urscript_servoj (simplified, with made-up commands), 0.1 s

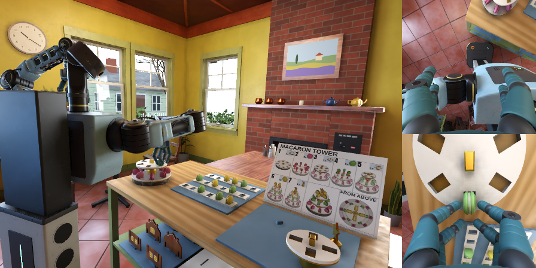R joints 100 28 -100 92 -82 84 -105, 490 -86 125, 0 0 -100, 98 -22 0, 28, tips 19 -21 131, 19 23 131, -19 15 129, -19 -15 129. L joints 170 53 -98 115 -18 115 -13, 180 182 453, 0 0 -100, 0 -100 0, 112, tips 19 66 131, 19 -66 131, -19 -66 131, -19 66 131. Torso joints 626. Base. Camera -514 -678 451, 93 34 -14, 35 -94 3
right: servoj([1.7421, 0.4950, -1.7492, 1.6034, -1.4274, 1.4683, -1.8331])
right: rq_move(192)
right: set_thumb([0.019, -0.021, 0.131])
right: set_index([0.019, 0.023, 0.131])
right: set_middle([-0.019, 0.015, 0.129])
right: set_ring([-0.019, -0.015, 0.129])
left: servoj([2.9640, 0.9180, -1.7144, 2.0069, -0.3219, 2.0080, -0.2325])
left: rq_move(0)
left: set_thumb([0.019, 0.066, 0.131])
left: set_index([0.019, -0.066, 0.131])
left: set_middle([-0.019, -0.066, 0.131])
left: set_ring([-0.019, 0.066, 0.131])
set_torso([0.626])
set_base([0.000, 0.000, 0.0000])

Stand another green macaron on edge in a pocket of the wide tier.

right: servoj([1.7918, 0.5382, -1.7185, 1.6313, -1.3876, 1.5254, -1.8111])
right: rq_move(183)
right: set_thumb([0.019, -0.024, 0.131])
right: set_index([0.019, 0.024, 0.131])
right: set_middle([-0.019, 0.022, 0.131])
right: set_ring([-0.019, -0.023, 0.131])
left: servoj([2.9645, 0.9172, -1.7140, 2.0068, -0.3212, 2.0078, -0.2319])
set_base([0.000, 0.000, -0.0001])
